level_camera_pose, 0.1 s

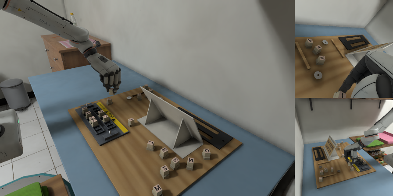R -183 414 819, 1 100 1, 92 0 -39, 7, tips 22 45 176, 23 82 178, 9 64 89, -15 60 80, -31 59 72. Base. Camera 511, 0 49 87, 100 0 0
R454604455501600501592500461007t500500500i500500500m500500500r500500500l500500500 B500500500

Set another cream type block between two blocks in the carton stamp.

R451604451500600500577500436000t502512497i502488496l501500500
